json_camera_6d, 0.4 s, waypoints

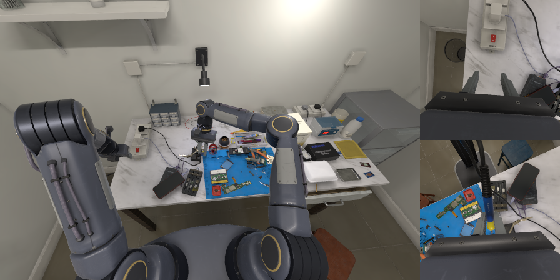R -37 62 777, -9 88 46, -97 -18 15, 16. L -430 82 790, -8 35 94, 99 -6 10, 50. Base. Head -6 50. Camera 827, 0 -64 -77
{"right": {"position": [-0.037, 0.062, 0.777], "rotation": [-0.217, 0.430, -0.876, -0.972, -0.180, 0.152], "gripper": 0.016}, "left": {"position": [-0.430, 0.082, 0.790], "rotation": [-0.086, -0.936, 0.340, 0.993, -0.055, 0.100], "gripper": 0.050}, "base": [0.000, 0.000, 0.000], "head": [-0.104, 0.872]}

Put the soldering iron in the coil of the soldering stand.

{"right": {"position": [-0.039, 0.062, 0.781], "rotation": [0.065, 0.447, -0.892, -0.997, 0.055, -0.045], "gripper": 0.000}, "left": {"position": [-0.430, 0.082, 0.790], "rotation": [-0.087, -0.936, 0.341, 0.993, -0.056, 0.101], "gripper": 0.050}, "base": [0.000, 0.000, 0.000], "head": [-0.106, 0.870]}
